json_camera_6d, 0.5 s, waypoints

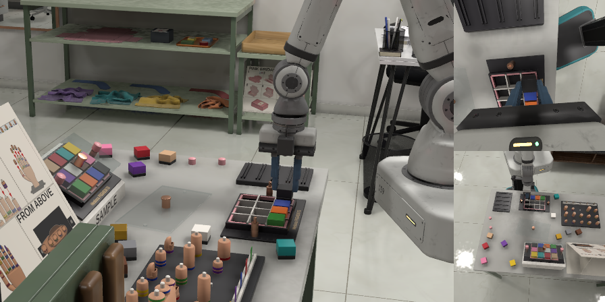R 120 69 1555, -3 95 32, 98 9 -18, 30. Camera 606, 3 -95 -32
{"arm": {"position": [0.120, 0.069, 1.555], "rotation": [0.196, -0.308, 0.931, 0.980, 0.086, -0.178], "gripper": 0.030}}

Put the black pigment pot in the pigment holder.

{"arm": {"position": [0.118, 0.082, 1.558], "rotation": [0.196, -0.308, 0.931, 0.980, 0.088, -0.178], "gripper": 0.000}}
